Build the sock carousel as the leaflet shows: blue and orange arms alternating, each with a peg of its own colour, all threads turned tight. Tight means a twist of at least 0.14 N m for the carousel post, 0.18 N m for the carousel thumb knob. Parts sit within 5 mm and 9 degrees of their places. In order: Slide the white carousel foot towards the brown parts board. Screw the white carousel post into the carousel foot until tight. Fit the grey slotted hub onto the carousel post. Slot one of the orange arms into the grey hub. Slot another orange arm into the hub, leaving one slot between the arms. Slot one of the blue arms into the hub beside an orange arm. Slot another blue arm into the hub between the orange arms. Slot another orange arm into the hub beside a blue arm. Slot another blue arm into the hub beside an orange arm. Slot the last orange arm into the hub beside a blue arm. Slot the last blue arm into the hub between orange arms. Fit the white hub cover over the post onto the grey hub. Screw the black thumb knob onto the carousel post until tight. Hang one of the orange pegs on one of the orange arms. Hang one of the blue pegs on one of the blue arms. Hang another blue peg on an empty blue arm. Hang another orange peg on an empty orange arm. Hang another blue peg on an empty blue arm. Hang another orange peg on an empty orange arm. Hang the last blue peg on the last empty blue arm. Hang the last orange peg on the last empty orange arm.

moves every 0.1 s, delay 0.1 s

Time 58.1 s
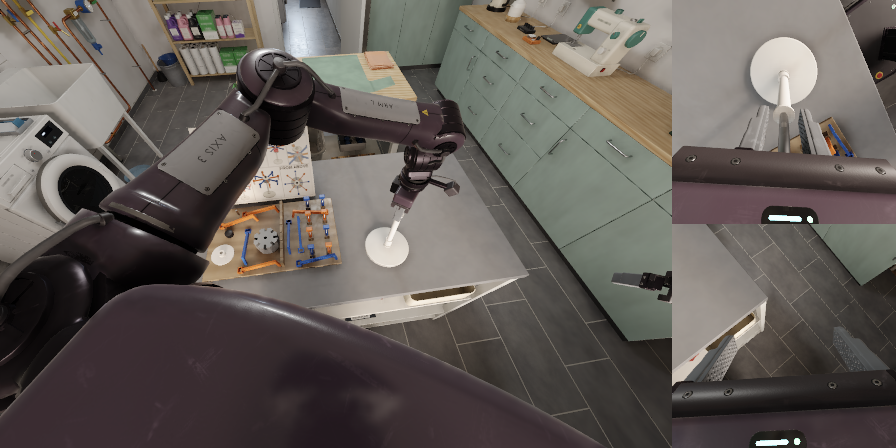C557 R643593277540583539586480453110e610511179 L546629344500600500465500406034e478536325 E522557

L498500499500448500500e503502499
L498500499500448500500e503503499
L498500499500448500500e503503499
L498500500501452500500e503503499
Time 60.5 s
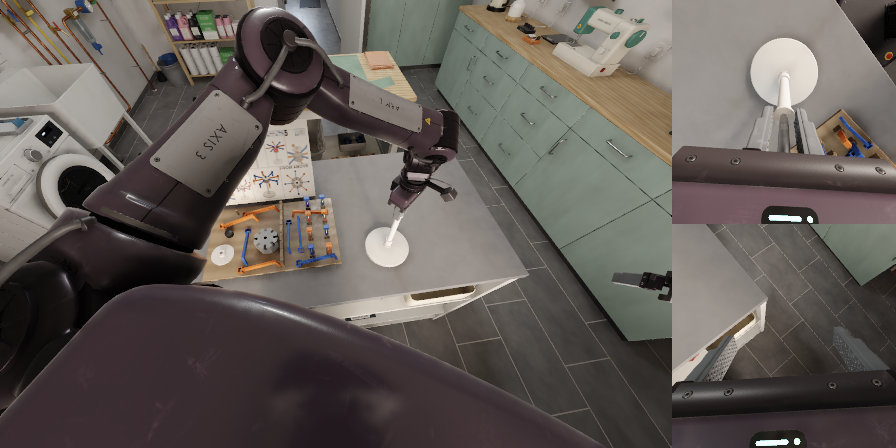C557 R643593277540583539586480453110e610511179 L546630344500600500418500442024e481525321 E522557

L498499499500553501500e504502498
L497499500500553500500e503502499
L497499499500553500500e504502499
L498499499500553500500e505501498
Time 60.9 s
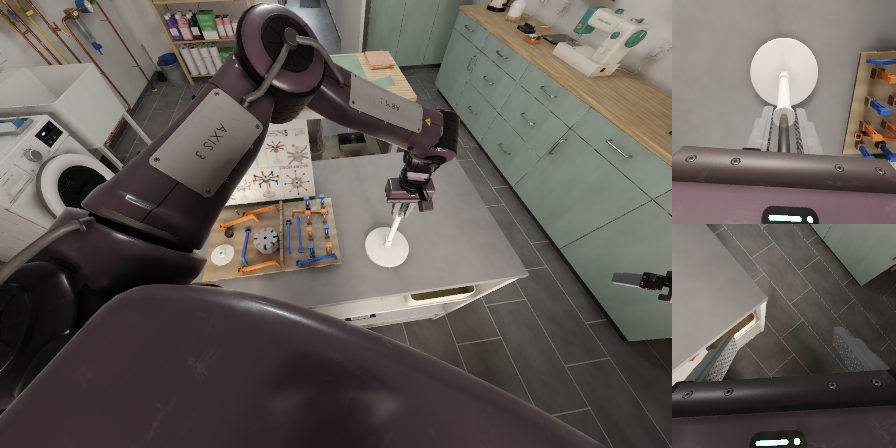C557 R643593277540583539586480453110e610511179 L546630344500600500402500520024e481525321 E522557

L498499500500553500500e505502498
L498499499500553500500e504504499
L498499499500553500500e503503499
L498499499500551500500e504501498
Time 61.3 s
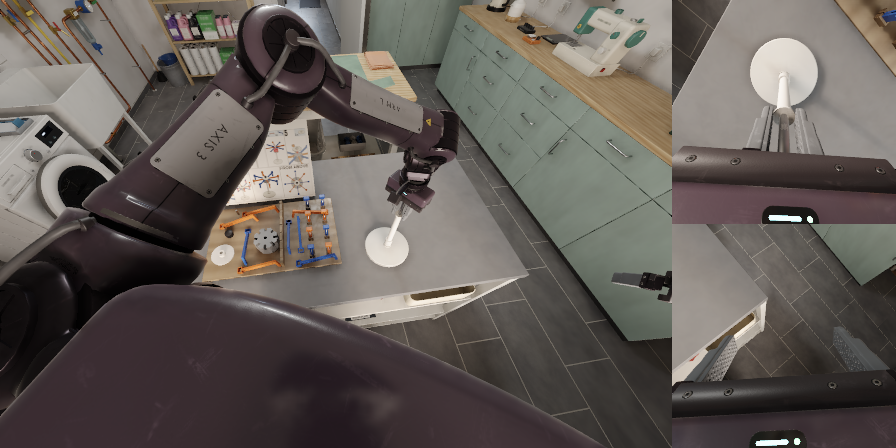C557 R643593277540583539586480453110e610511179 L546630344500600500438500579024e481525321 E522557

L498499499500542500500e504500498
L498499499500533500500e504503499
L498499499500529500500e503505500
L498499500500528500500
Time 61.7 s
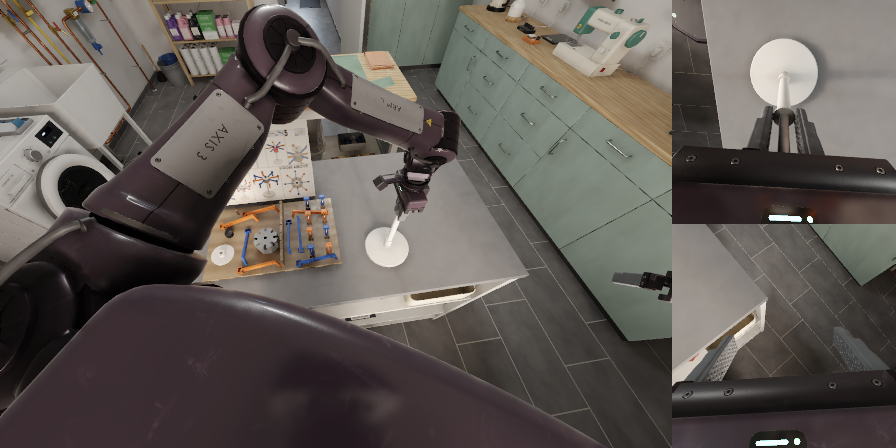C557 R643593277540583539586480453110e610511179 L546630344500600500498500600024e482525321 E522557

L499499500500528500500e503500498
L499499499500529499500
L498499499500529500500e501503500
L498499499500528500500
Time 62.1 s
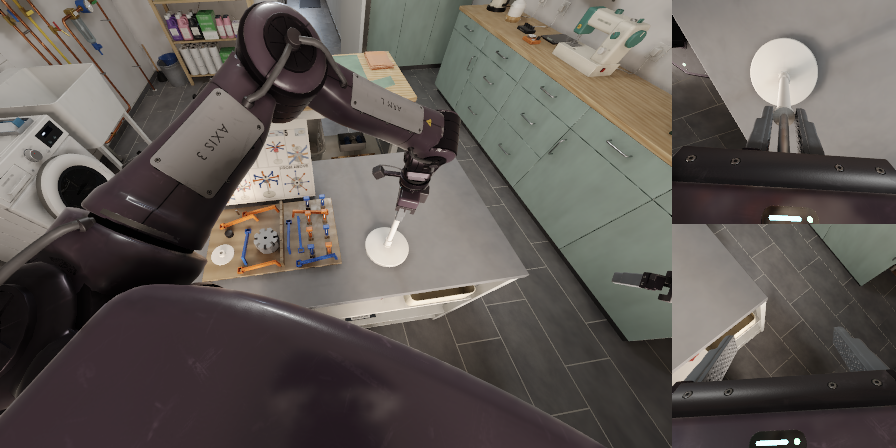C557 R643593277540583539586480453110e610511179 L546630344500600500534500594025e482525321 E522557

L498499499500528500500e504500498
L498499499500527500500e504503499
L499499499500517500500
hold
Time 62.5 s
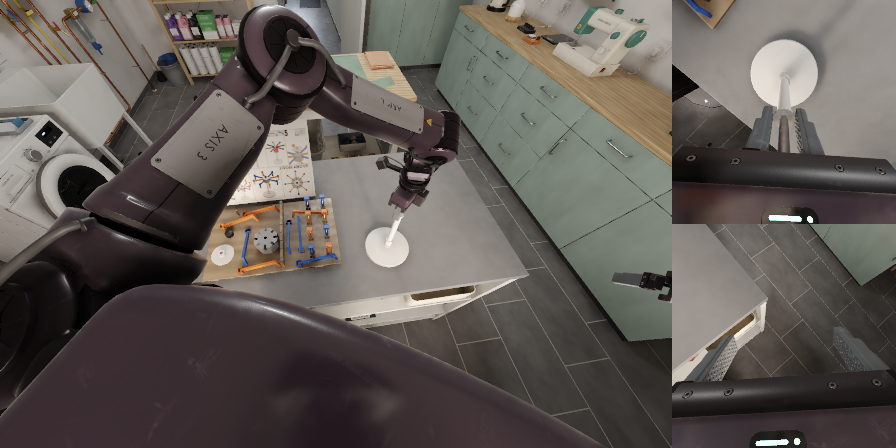C557 R643593277540583539586480453110e610511179 L546630344500600500566500575024e482525321 E522557

hold
hold
hold
L499499498500513499500
L499499498500526499500
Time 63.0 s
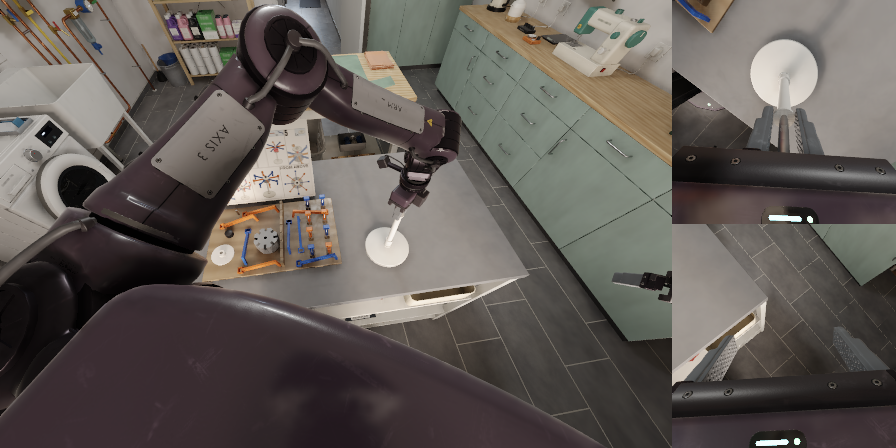C557 R643593277540583539586480453110e610511179 L546630344499600500568500574024e482525321 E522557

L498499499500530500500
L497499500500527500500
L497499500500517500500
hold
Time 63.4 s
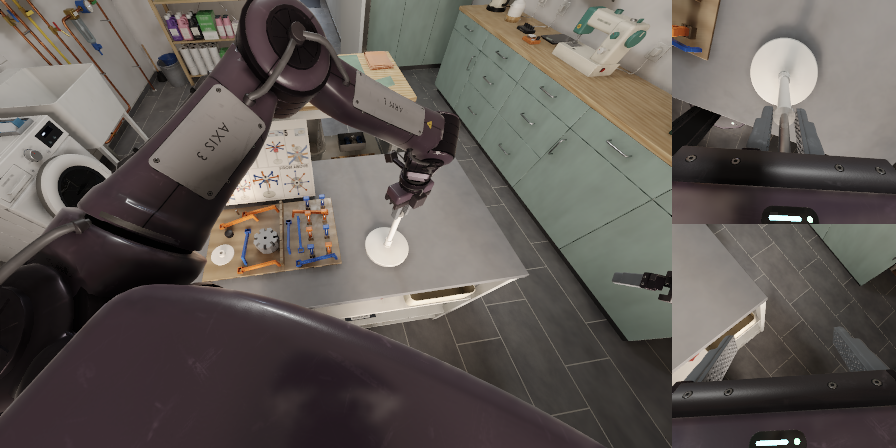C557 R643593277540583539586480453110e610511179 L546630344500600500591500542024e483522319 E522557

hold
L498499499500501500500
L498499499500501500512
hold
hold
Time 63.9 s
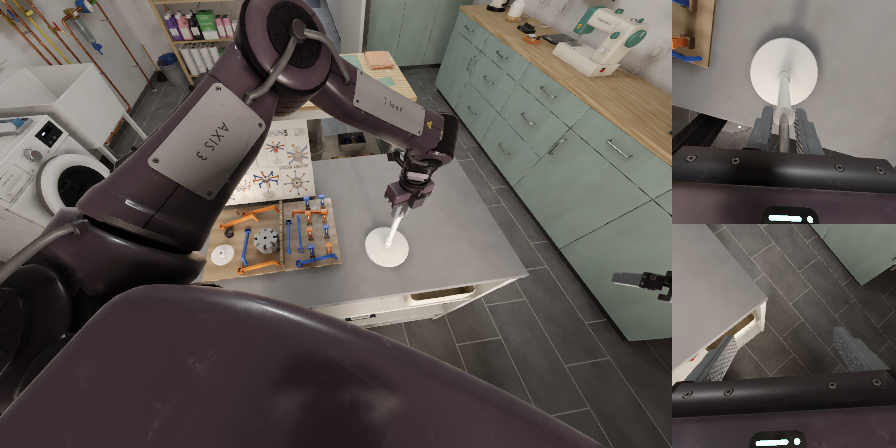C557 R643593277540583539586480453110e610511179 L546630344500600500593500538024e483522319 E522557

hold
hold
hold
L490499504500499500540
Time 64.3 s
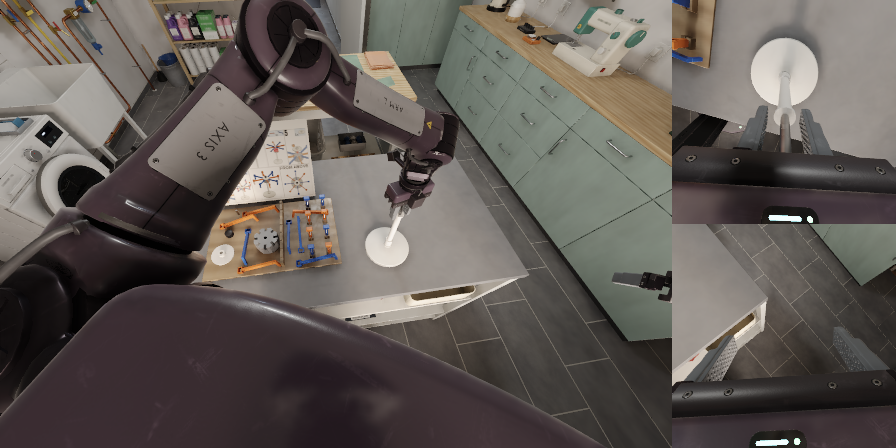C557 R643593277540583539586480453110e610511179 L546630344500600500593500537036e483522319 E522557

L479498510500496500540
L463498518500491500540
L449500524500486500536e461503517
L441505523500483500500e452510519
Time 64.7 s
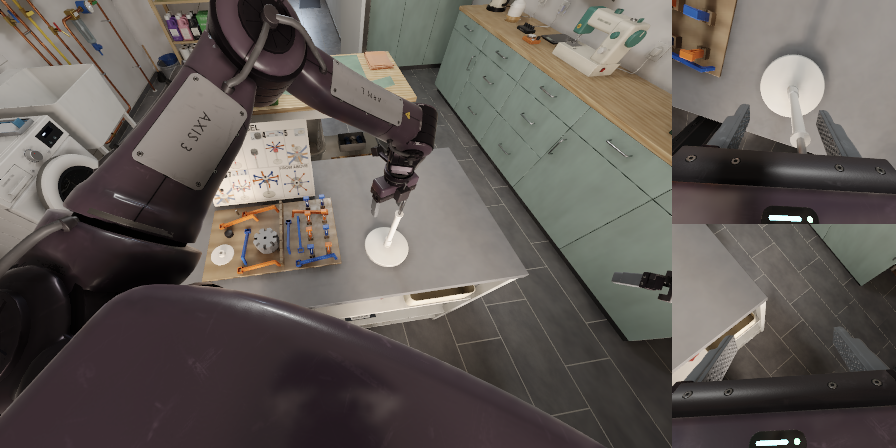C557 R643593277540583539586480453110e610511179 L534629350500600500589500546076e476520322 E522557

L438511517500480500500e449514516
L437516510500478500500e446518512
L438518504500477500500e445522508
L439521498500475500500e444527503
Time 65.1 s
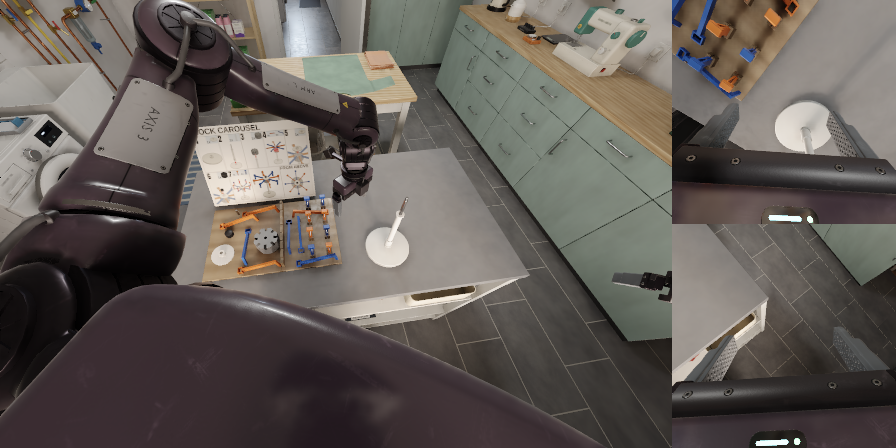C557 R643593277540583539586480453110e610511179 L508635357500600500570500572100e452525329 E522557

L439522495500474500500e446525497
L438523493500475501500
L439523491500475500500e451519487
L440524488500476500500e450526482
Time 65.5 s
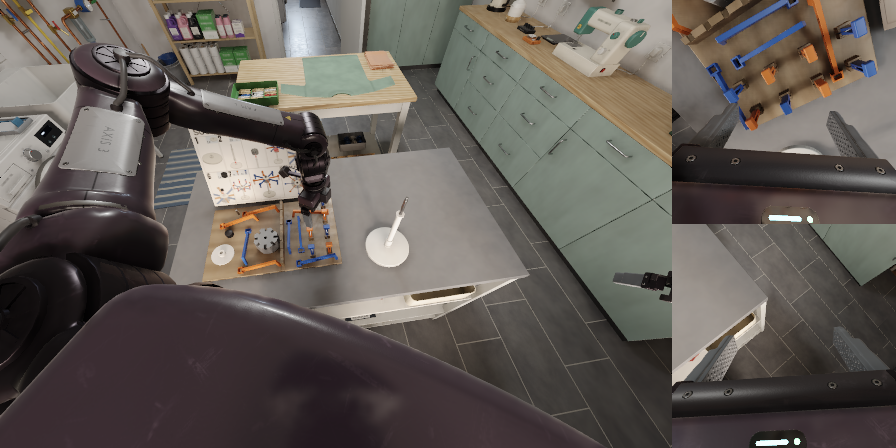C557 R644593277540583539586480453110e610511179 L482645355500600500537500593100e427535328 E522557

L440523488500477500500e451525478
L439523488500479500500
L441522488500481500500
L449518488500485500500
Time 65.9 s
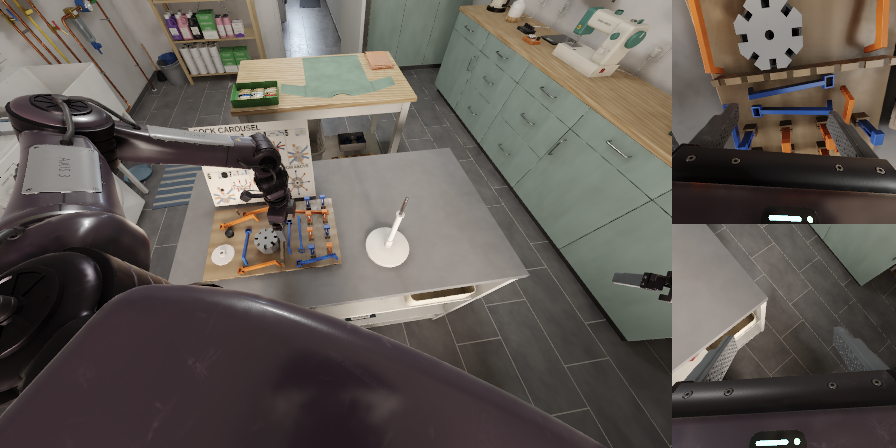C557 R644593277540583539586480453110e611511179 L455656350500600500503500600100e405545317 E522557

L458515490500489500500e478509479
L471510493500494500500e485506485
L482505496500497501500e493504492
L493501498e497501497
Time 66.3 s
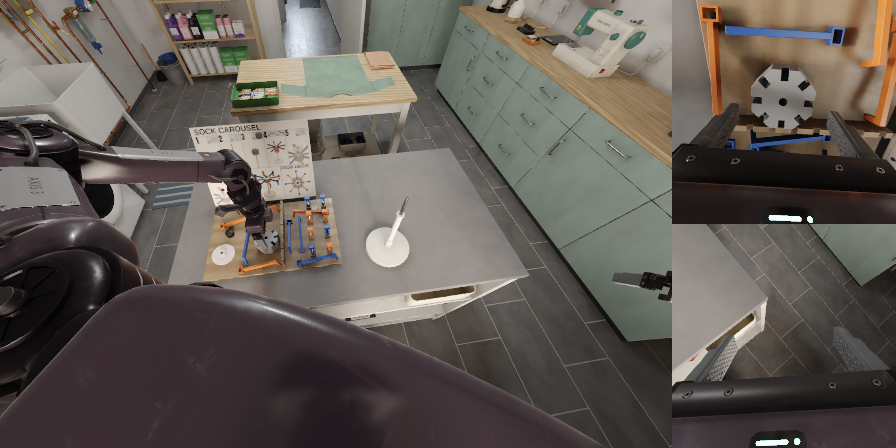C557 R644593277540583539586480453110e611511179 L439662347500600500489500599100e394547308 E522557

hold
hold
hold
L499500499
hold
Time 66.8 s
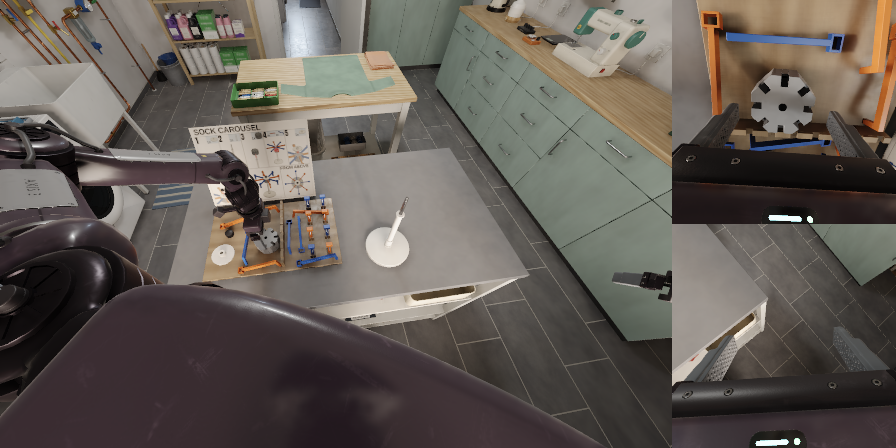C557 R644593277540583539586480453110e611511179 L438662347500600500488500599100e393548307 E522557

L500504499
L500511498500499499500
L500518498
L500522498
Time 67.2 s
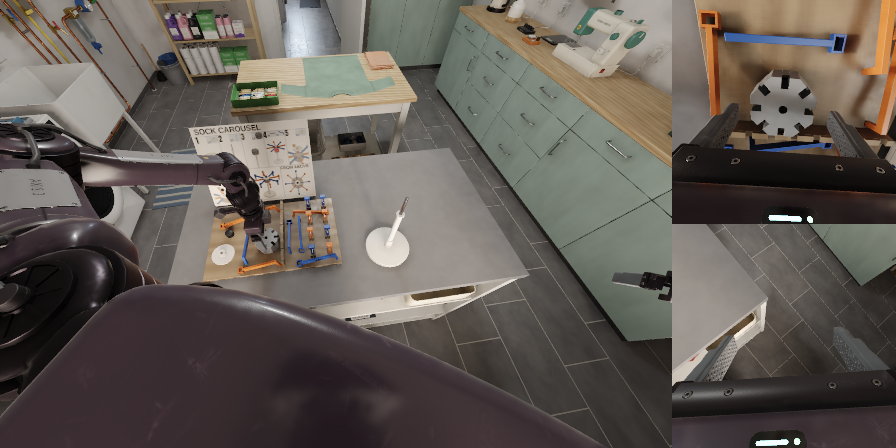C557 R644593277540583539586480453110e611511179 L438665346500600500488500599100e394549308 E522557

L500519499
L500512499501500500500
L500505499
L500501499
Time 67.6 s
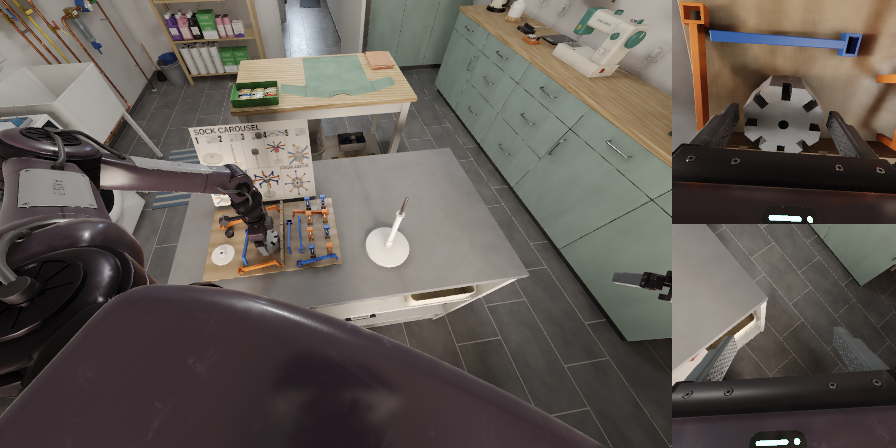C557 R644593277540583539586480453110e611511179 L438673346500600500487500599100e397552310 E522557

hold
hold
L500500499500500500472
hold
hold
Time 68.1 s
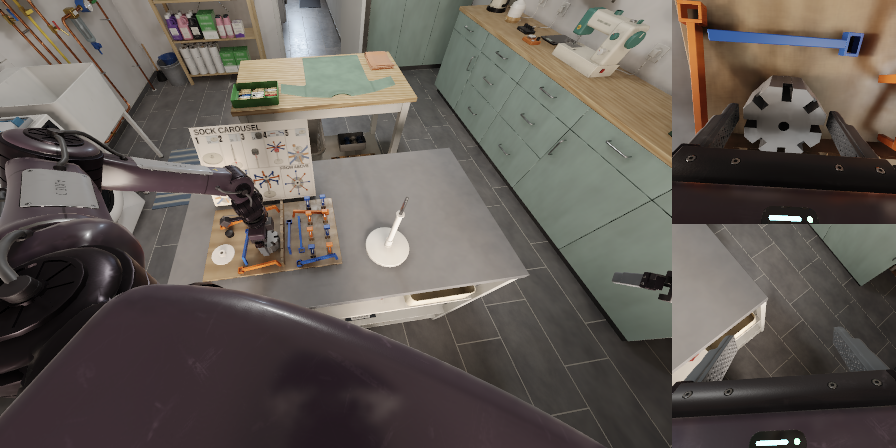C557 R644593277540583539586480453110e611511179 L438673346500600500487500599100e397552310 E522557

L499500499
hold
hold
hold
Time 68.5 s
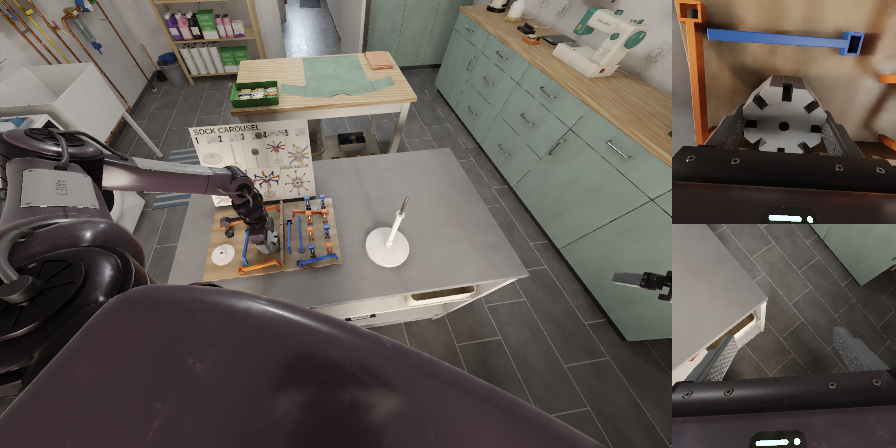C557 R644593277540583539586480453110e611511179 L438673346500600500487500599080e397552310 E522557

hold
L499500499500500500490
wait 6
L500490499
L500478499500501500500
L502460500
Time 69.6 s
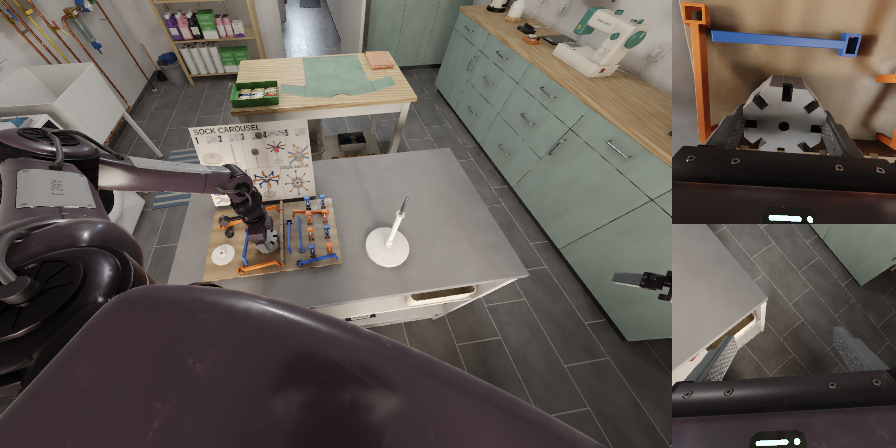C557 R644593277540583539586480453110e611511179 L438671346500600500488500599080e396551309 E522557

L503445499500502500500
L506438498500503500500
L510437498499504500500
Re502501502 L515438499499504500500e499486499
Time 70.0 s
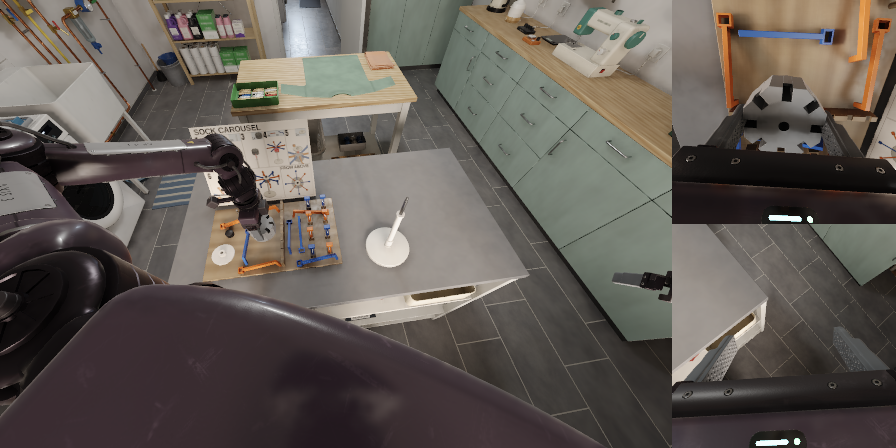C557 R644593277540583539586480453110e611511179 L440647346501600500491500600080e390546303 E522557

L521439500500505500500
L528442499500505501500
L534447498499505501500e517475519
L542453498500505500500e526464523
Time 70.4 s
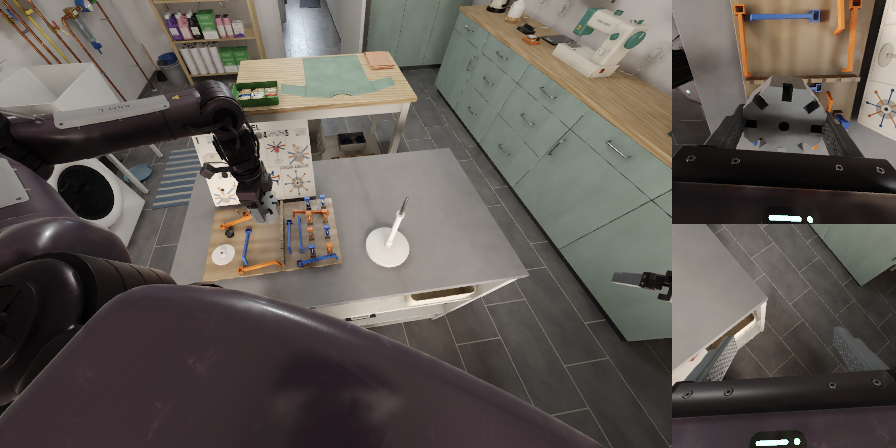C557 R644593277540583539586480453110e611511179 L450621346500600500499500600080e391540303 E522557

L548458498500505500500e534461525
L554466498500505500500e542457524
L558473498500506500500e549453520
L559480498500506500500e555464519
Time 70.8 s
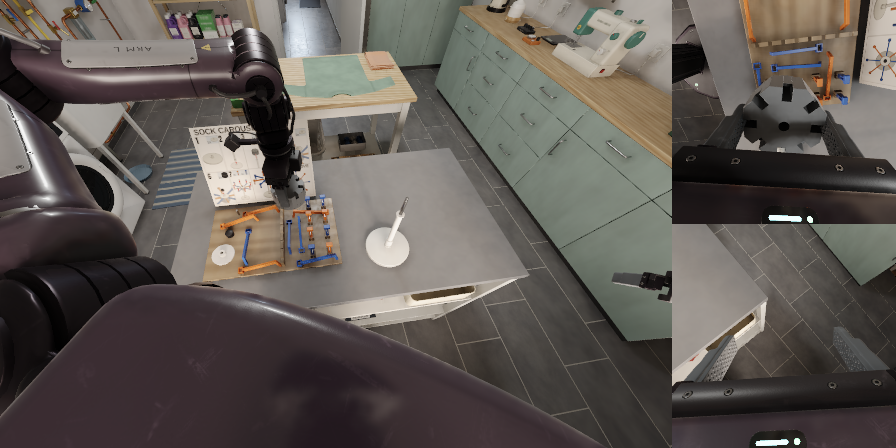C557 R644593277540583539586480453110e611511179 L473604345500600500507500600080e405523314 E522557

L561486498500505499500e554478518
L563491498500505499500e558481514
L562494498500505499500e561484509
L562497498500505499500e561492507
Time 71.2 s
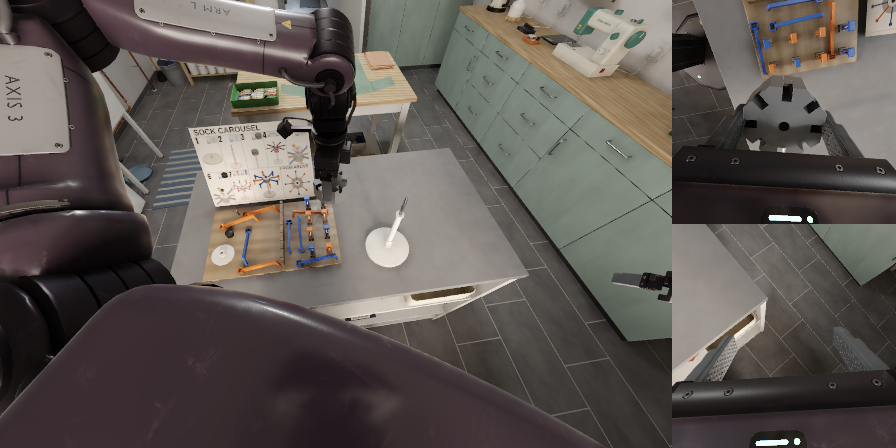C557 R644593277540583539586480453110e611511179 L500599345499600500515500599080e429510321 E522557

L562499497500505499500
L562501498501504500500
L559504498501504500500
L552504498500503499500
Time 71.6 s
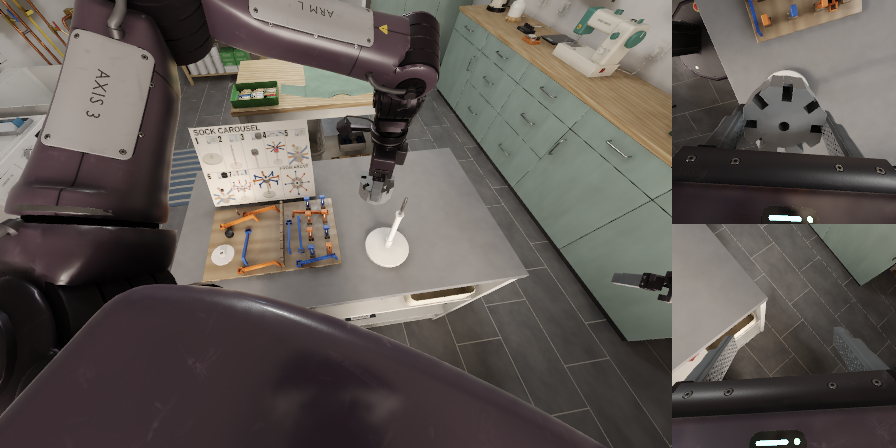C557 R643593277540583539586480453110e610511179 L528599344499600500521500598080e456508322 E522557

L542504499500502499500
L528502499
L515501499501501499500
L505500499
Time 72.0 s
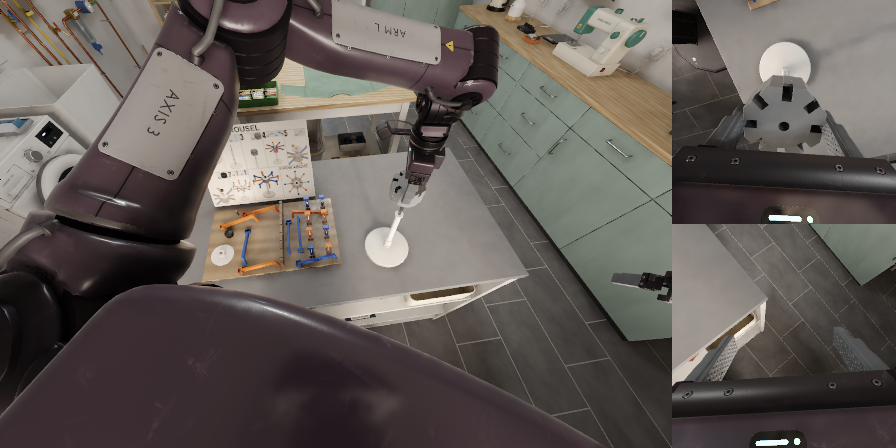C557 R643594277540583539586480453110e610511179 L546601344500600500525500597080e476513319 E522557

hold
hold
hold
L499502500
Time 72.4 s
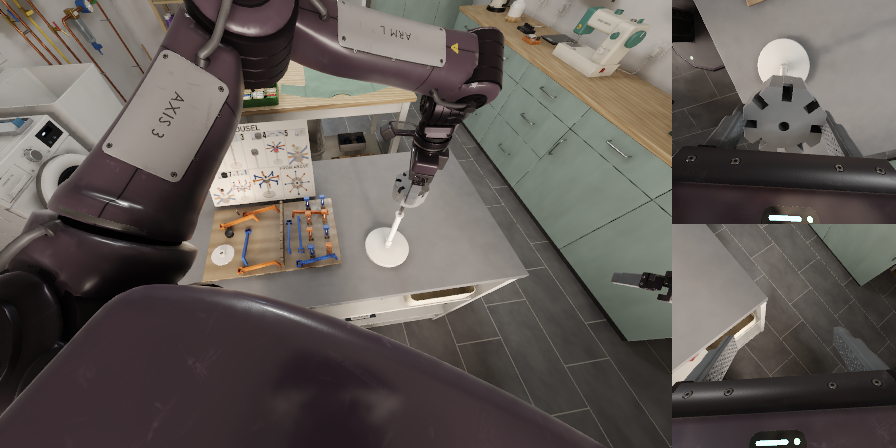C557 R643593277540583539586480453110e610511179 L546601344500600500525500597080e477513319 E522557

L498506500
L498508499
L497508499
L497504499
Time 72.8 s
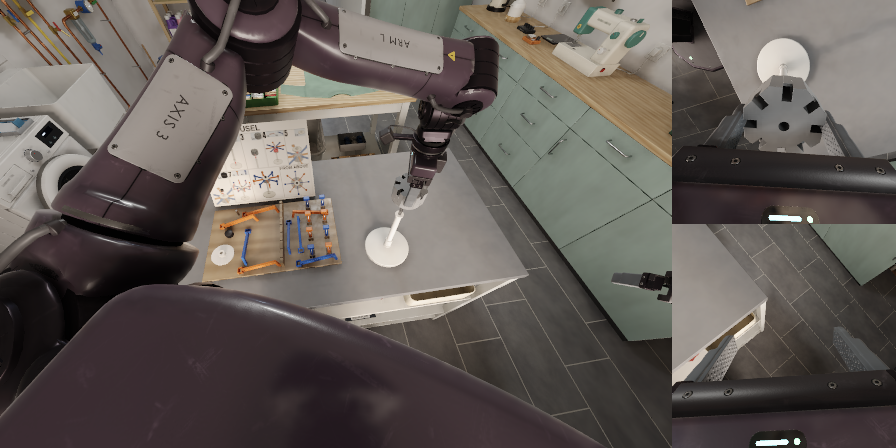C557 R643593277540583539586480453110e610511179 L546605344500600500525500597080e477515319 E522557

hold
hold
L499507499
L499516499
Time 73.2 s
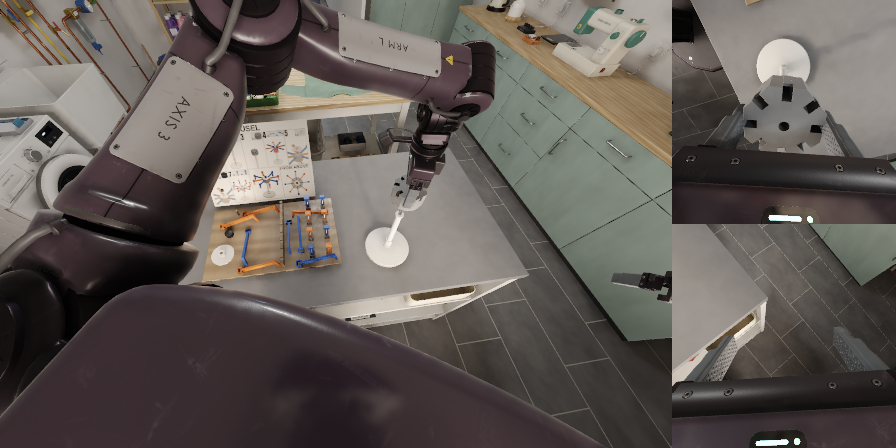C557 R643593277540583539586480453110e610511179 L546606344500600500525500597080e477515319 E522557

L498523499
L498525499
L498524499
L498521499
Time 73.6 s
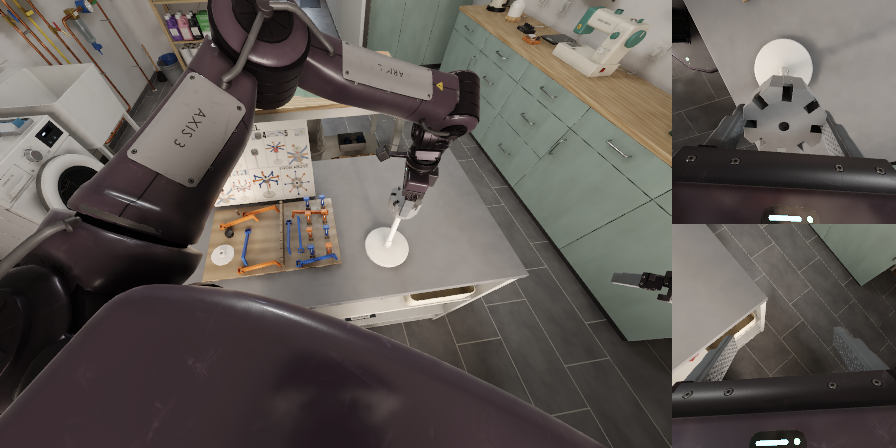C557 R643593277540583539586480453110e610511179 L546618344500600500525500597080e478521321 E522557

L498515499500500500500
L498509499500500500512
hold
L498500499
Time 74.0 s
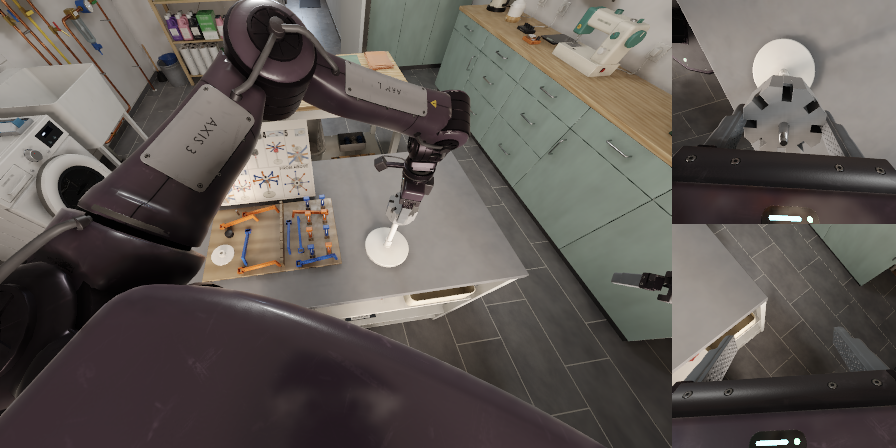C557 R643593277540583539586480453110e610511179 L546623344500600500525500597080e479524322 E522557

hold
hold
hold
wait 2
L498489500500499500460
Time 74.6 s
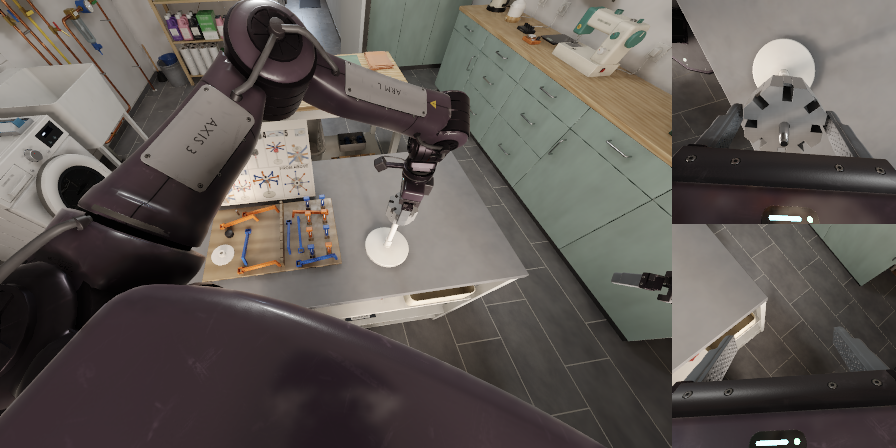C557 R643593277540583539586480453110e610511179 L546623344500600500525500597092e479524322 E522557

L496476500500499499460
L489460501500498499460
L481450501500497499500
L471451504500497498500
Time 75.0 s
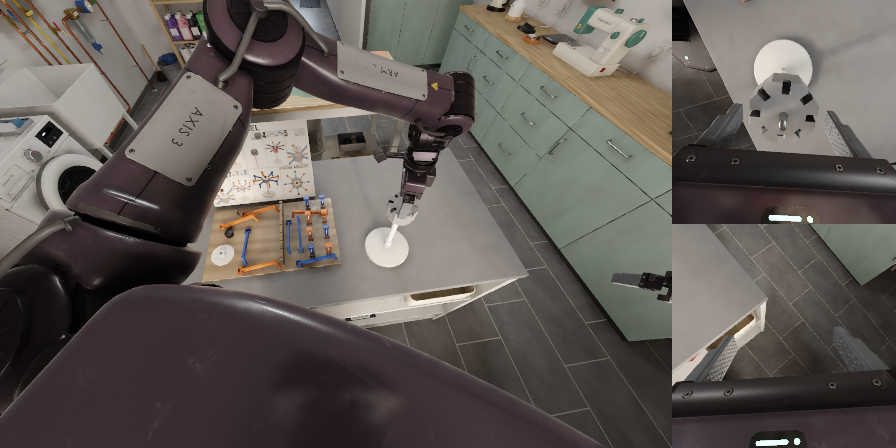C557 R643594277540583539586480453110e610511179 L543610344501600501522499598089e472515321 E522557

L463461506500496498460
L454474508500496498460
L448486510500496498471e452490501
L442499511500495498500e448498500
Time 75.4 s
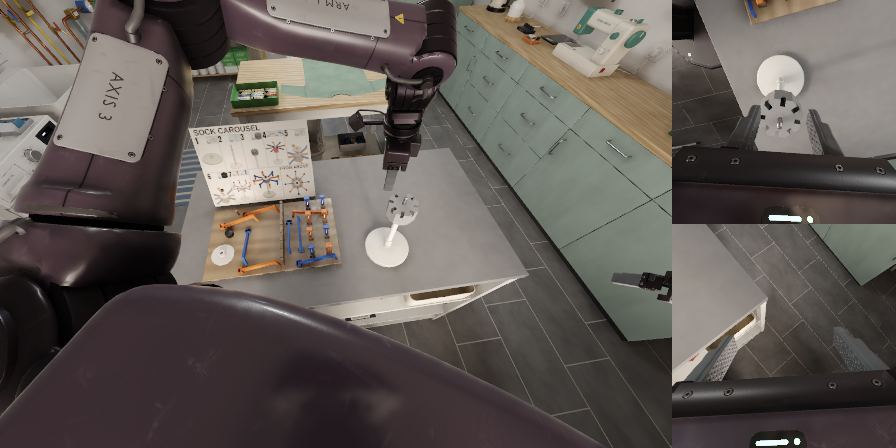C557 R643593277540583539586480453110e610511179 L526595348504600501516498599050e451508322 E522557

L438509511500494498500e444506499
L438518511500494497500e445512497
L439523511500494497500
L440527511500494497500
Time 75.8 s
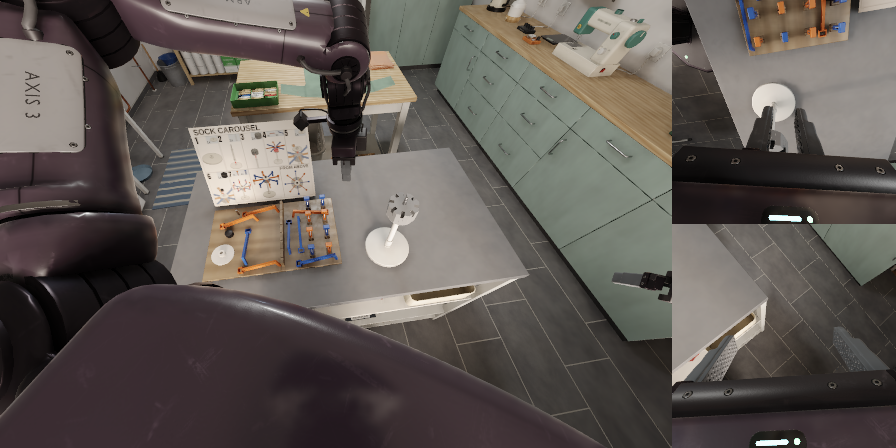C557 R643593277540583539586480453110e610511179 L500600353509600502507497600024e425512321 E522557

L443530511500493497500e453528491
L444533511500493497500e454533488
L444535510500494497500e458536485
L445536510500494497500e463533482
